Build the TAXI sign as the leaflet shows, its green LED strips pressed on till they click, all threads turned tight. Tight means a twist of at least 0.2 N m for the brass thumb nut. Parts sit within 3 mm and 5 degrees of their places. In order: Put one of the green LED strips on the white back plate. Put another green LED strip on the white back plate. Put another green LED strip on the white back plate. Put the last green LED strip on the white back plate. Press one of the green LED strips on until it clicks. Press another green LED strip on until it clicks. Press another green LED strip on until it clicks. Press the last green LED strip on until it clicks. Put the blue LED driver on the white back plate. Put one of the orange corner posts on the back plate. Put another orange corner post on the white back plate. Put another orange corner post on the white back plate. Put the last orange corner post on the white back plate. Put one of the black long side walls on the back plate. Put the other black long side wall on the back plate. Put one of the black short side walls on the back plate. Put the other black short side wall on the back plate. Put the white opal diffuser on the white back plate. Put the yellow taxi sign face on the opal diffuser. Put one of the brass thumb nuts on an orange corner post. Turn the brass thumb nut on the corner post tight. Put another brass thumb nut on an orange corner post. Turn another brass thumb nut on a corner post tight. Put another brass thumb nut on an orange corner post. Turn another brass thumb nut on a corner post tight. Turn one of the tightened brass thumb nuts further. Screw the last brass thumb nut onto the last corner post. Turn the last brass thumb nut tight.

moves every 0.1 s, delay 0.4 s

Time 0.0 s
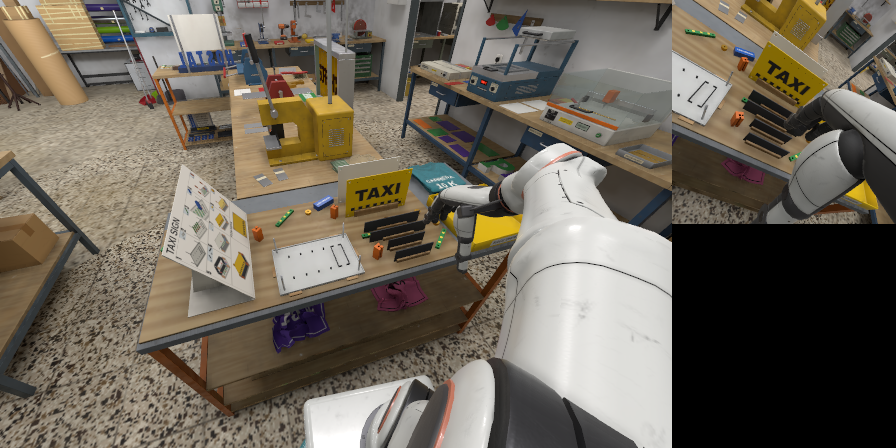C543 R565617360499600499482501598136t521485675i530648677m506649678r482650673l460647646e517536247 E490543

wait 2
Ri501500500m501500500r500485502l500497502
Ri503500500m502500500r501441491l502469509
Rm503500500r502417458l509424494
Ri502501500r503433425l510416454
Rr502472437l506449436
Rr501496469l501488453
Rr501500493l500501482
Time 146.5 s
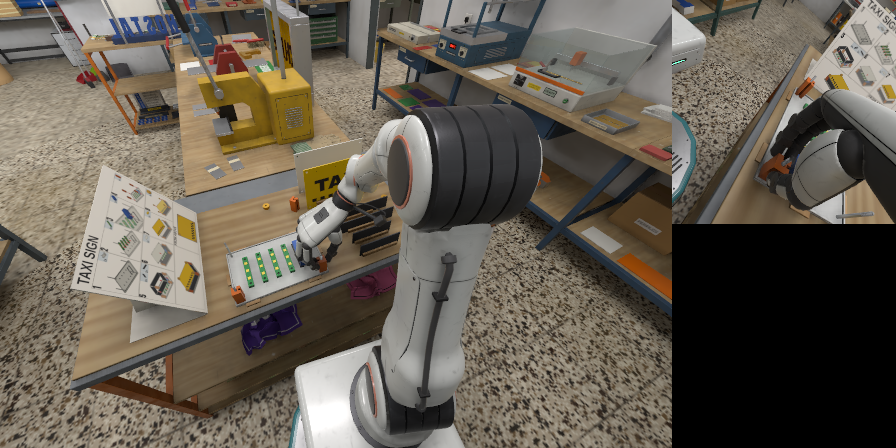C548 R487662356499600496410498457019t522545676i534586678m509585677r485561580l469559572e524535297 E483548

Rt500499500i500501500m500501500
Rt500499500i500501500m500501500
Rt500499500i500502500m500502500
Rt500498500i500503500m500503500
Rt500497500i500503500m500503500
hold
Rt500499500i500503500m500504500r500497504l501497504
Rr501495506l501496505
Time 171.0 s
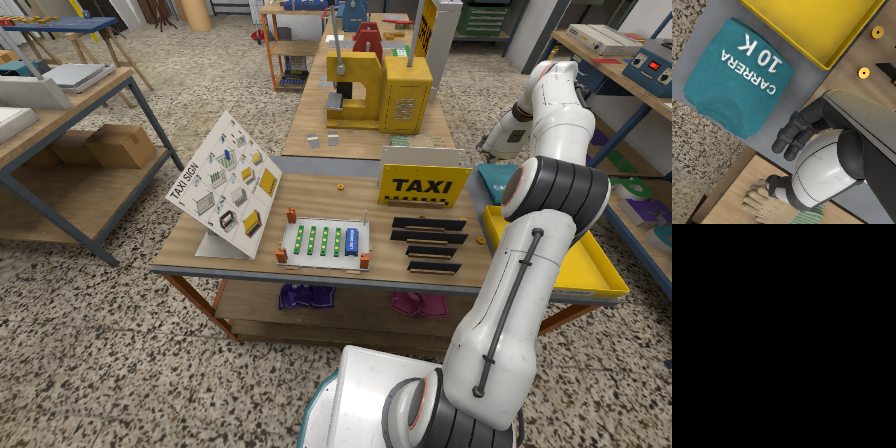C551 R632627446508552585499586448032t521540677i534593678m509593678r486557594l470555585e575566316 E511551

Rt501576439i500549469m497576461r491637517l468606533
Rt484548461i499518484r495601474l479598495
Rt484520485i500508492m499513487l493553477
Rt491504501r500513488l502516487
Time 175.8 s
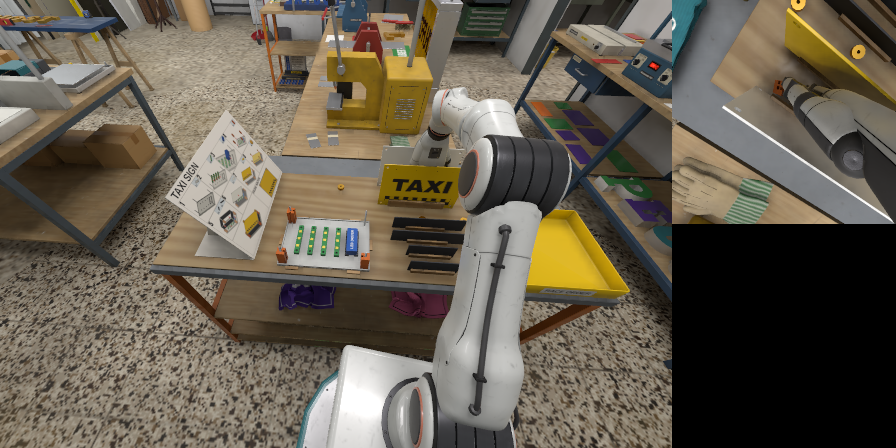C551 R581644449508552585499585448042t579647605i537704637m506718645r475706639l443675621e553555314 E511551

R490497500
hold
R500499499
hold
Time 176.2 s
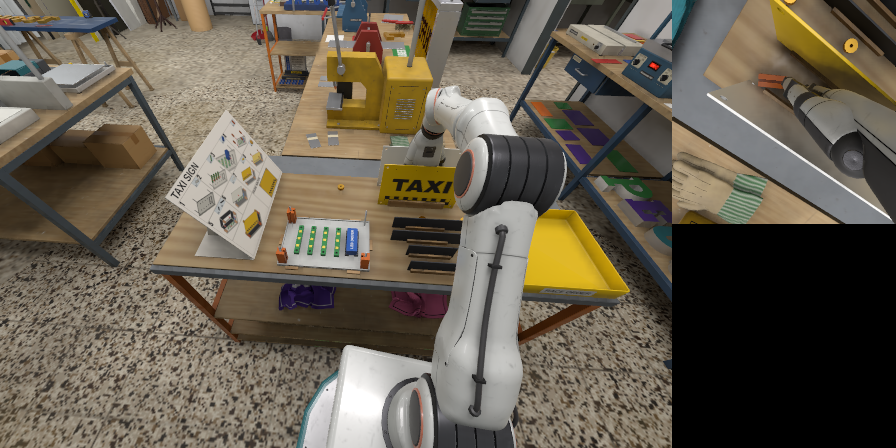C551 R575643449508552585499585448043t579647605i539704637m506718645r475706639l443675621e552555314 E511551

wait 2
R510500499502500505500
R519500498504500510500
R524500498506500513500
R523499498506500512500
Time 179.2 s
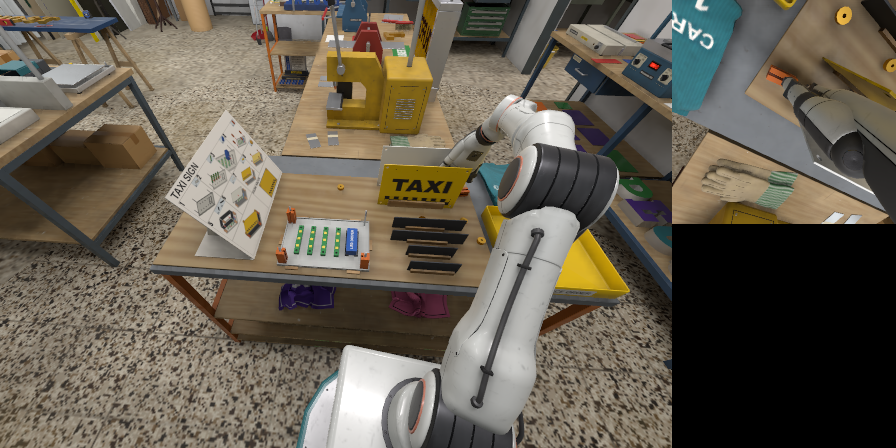C551 R605641450499541591480589460042t579647605i538704637m506718645r475706639l443675621e568558312 E511551

hold
hold
R499499499
hold
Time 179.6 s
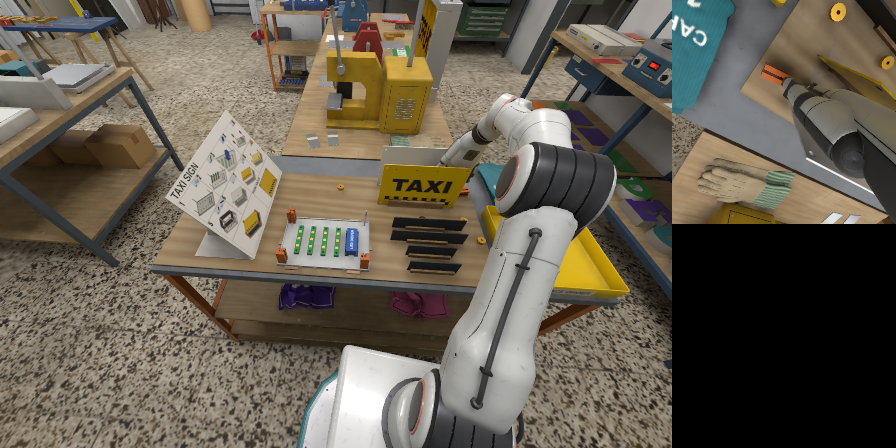C551 R603641449499542591480589459042t579647605i538704637m506718645r475706639l443675621e567558312 E511551

R499499499
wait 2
R500487499
R501476499
R510474498
R520482497
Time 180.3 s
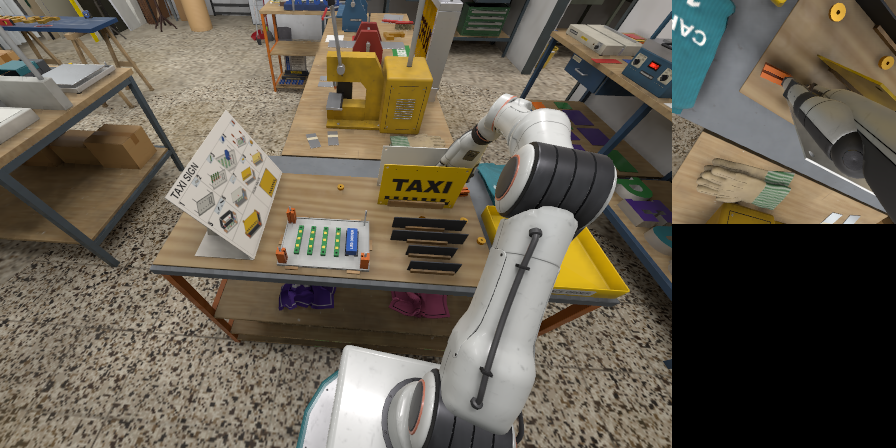C551 R603641449499542591480589459042t579647605i538704637m506718645r475706639l443675621e567558312 E511551

R530490497
R535496497
R537500497
R537499496
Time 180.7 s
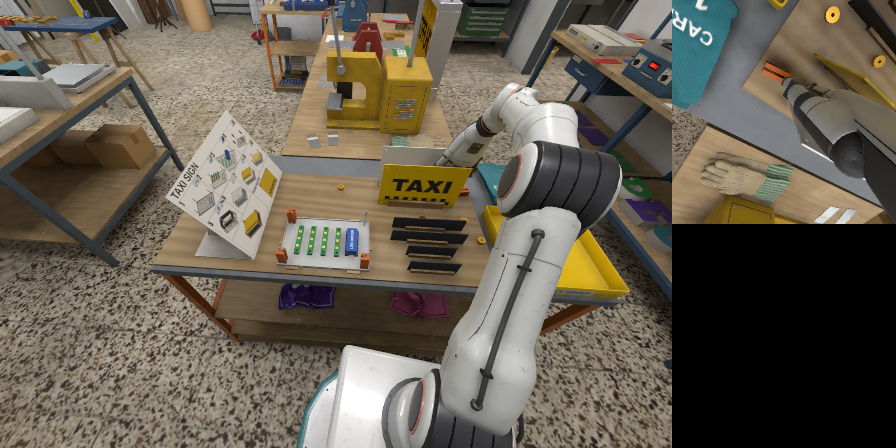C551 R604634449499542591480589459042t579647605i538704637m506718645r475706639l443675621e567557311 E511551

R537499496
R536499496
R530499497
R522499498
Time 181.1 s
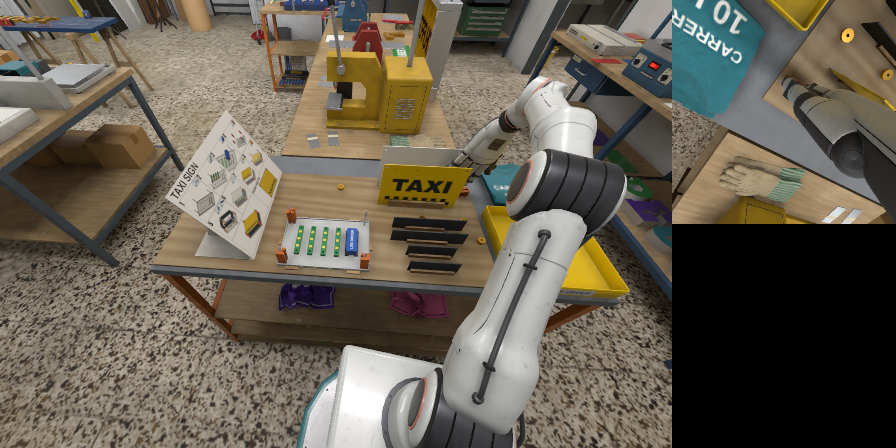C551 R619632448499542591480589458042t579647605i538704637m506718645r475706639l443675621e574562313 E511551

R512499499
R503499499
hold
hold
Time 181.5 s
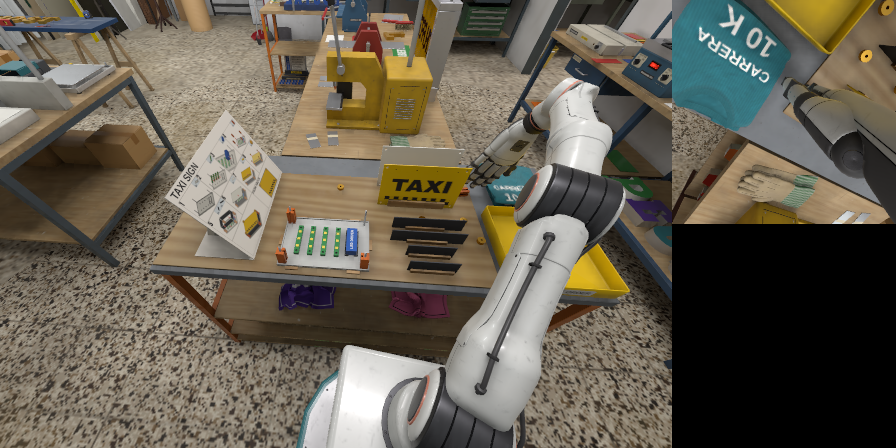C551 R634631447498542591480589458042t579647605i538704637m506718645r475706639l443675621e582570315 E511551

Ri500499501
Rt515489507i499493509m500496504r500498502
Rt532454529i498483518m501482515r501466524l501489511
Rt518413554i497463530m502460526r506394525l508443528
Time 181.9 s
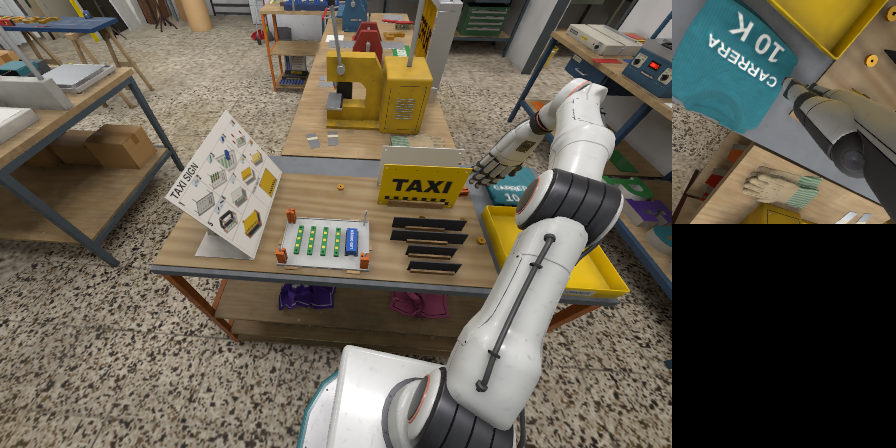C551 R637632447499542591480589459042t579647605i538704637m506718645r475706639l443675621e583572316 E511551

Rt469383562i496454530m502445526r510363473l521395502
Rt417385539m502458516r509400432l524401453
Rt431427515i499482508m501474506r504464437l508446443
Rt458465497r501496473l507489464
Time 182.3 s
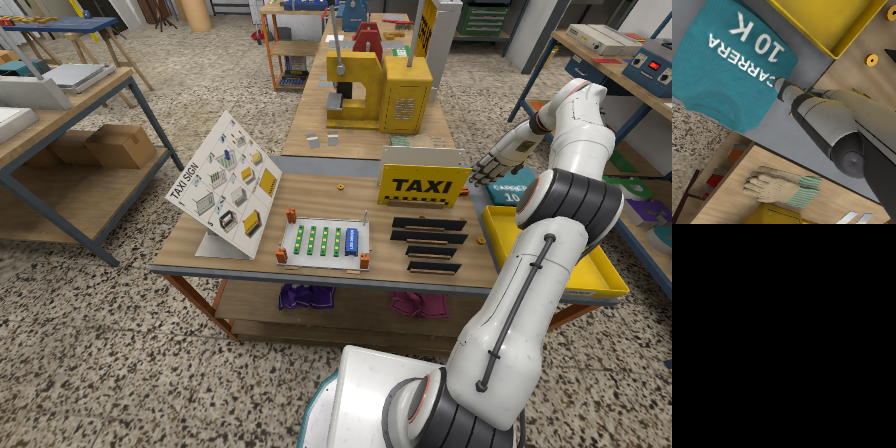C551 R637632447499542591480589459051t597632616i537696647m507711652r475696648l444672624e583572316 E511551

Rt485489497r500501491l504501489
Rl502501495
Rr500500498
hold
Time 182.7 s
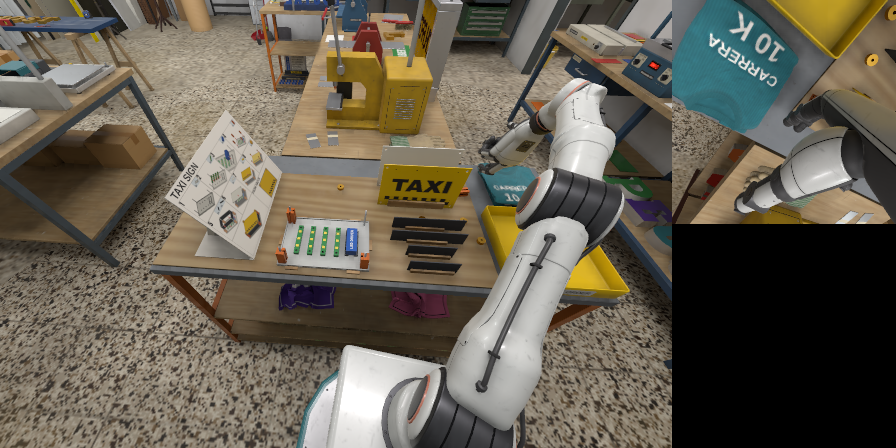C551 R637631447499542591480589459136t537495678i534650676m509654678r486556603l466554597e583571315 E511551

R500499499500499499500t499503501i500495501m500497500
R499501497501494496500t499508502i500490501m500491500
R497504495503488492500t500511501i500487500m500489499
R497505494505485490500t500512501i500489500m500489500
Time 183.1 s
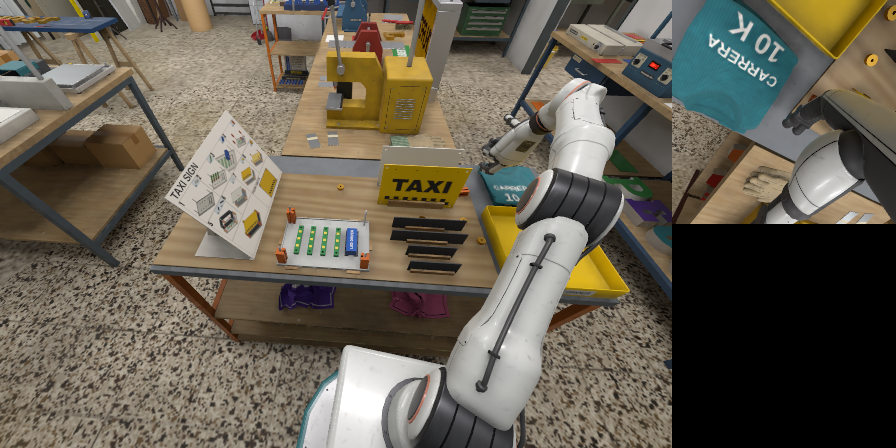C551 R637632447499542591480589459136t522484675i534648677m509649678r486557594l469555585e583572316 E511551

R497504495505485490500t500510500i500489500m500488500
R497505495504486491500t500510500i500488500m500488500
R497505495504486491500t500510500i500489500m500488500
R498505495504485490500t500510500i500489500m500488500
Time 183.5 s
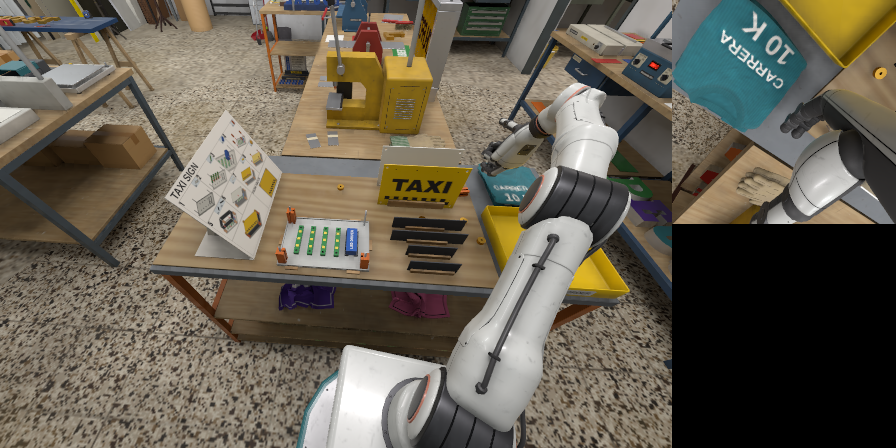C551 R636633446491539591493591460121t521495677i534635678m509639678r486557594l469555585e583570314 E511551

R498503496504485490500t500509500i500488500m500488500
R498503496504486490500t500509500i500488500m500488500
R497504496505486490500t500509500i500488500m500488500
R497504496505485490500t500509500i500488500m500488500
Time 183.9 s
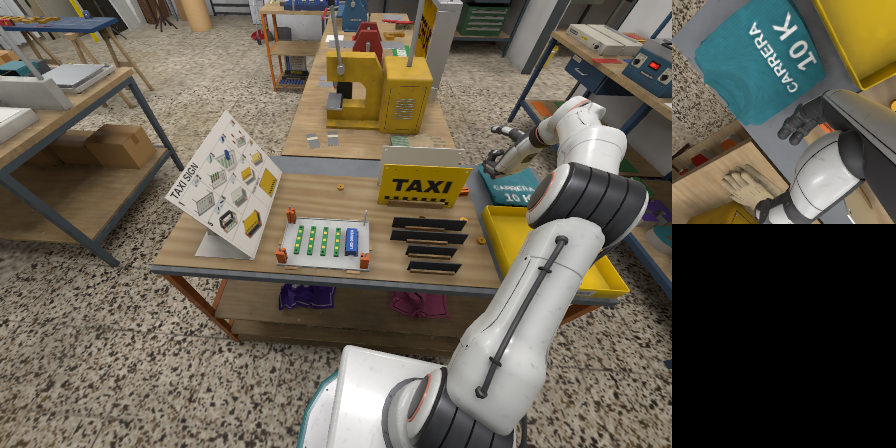C551 R634635444475535590515593468093t521508677i534620678m509624678r486557594l469555585e582566311 E511551

R498504496504485491500t500510500i500487500m500488500
R498504496504485490500t500510500i500494500m500488500
R497504496504486490500t500511500i500496500m500495500
R496503497504486491500t500512500i500498500m500496500
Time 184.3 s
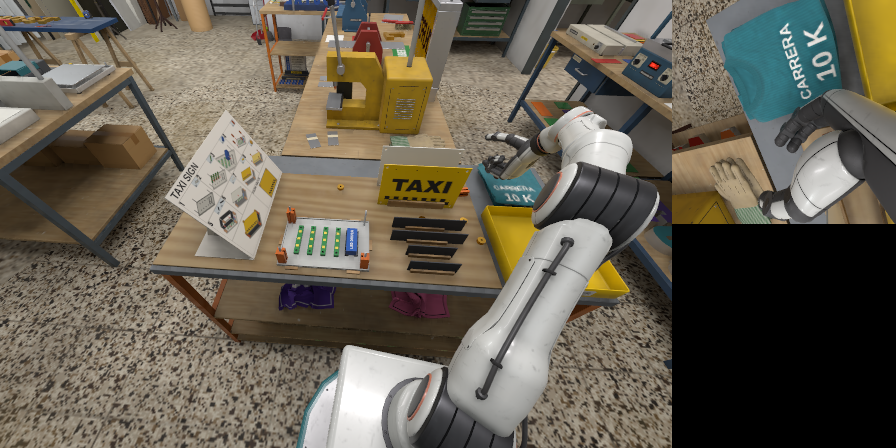C551 R632637443460534585535592480066t521519677i534604678m509607678r486557594l469555585e583564310 E511551

R497503497505486491500t500502499i500497499l501501499
R497504497505485490500t500505498i500496499m500495499r500500497l501501497
R497503496505486490500t500502500i500499500m500499500r500500501l501500500
R497503497505486490500t500507499i500499500m500499499r500500499l500500499
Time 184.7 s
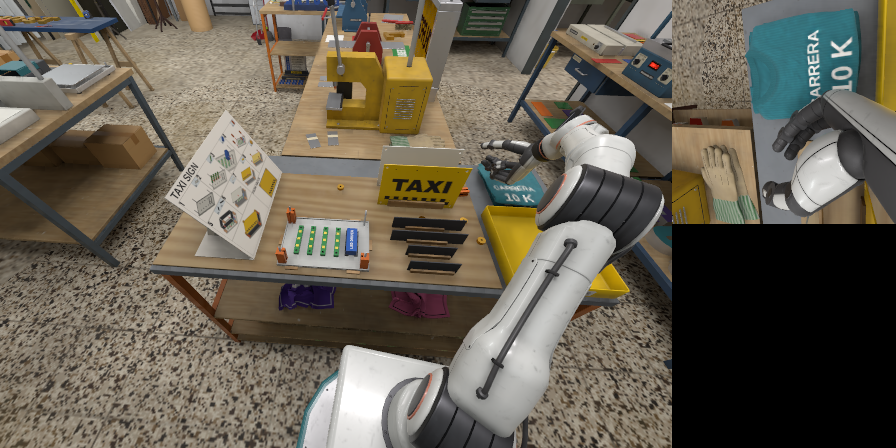C551 R631640441446536577551586496042t521532677i534595678m509595678r486557594l469555585e584565309 E511551

R496504497504485490500t501509499i499497500m500498499r500501496l500501497
R496504497504485491500t500499500i500501500m500501500r500500501l500500501
R496503497505486491500t500497501i500503500m500502501
R495503497505486490500t499496501r500500503l500500502
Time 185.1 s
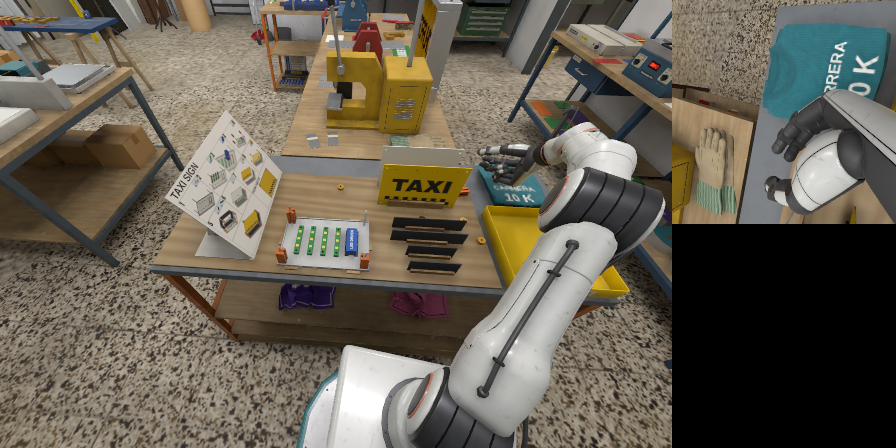C551 R629642440436539566562577515033t522538676i534592678m509592678r486557593l470555584e586566309 E511551

R495503497505486490500
R495503497505485490500l501500500
R496503497504485490500
R495503497504485490500
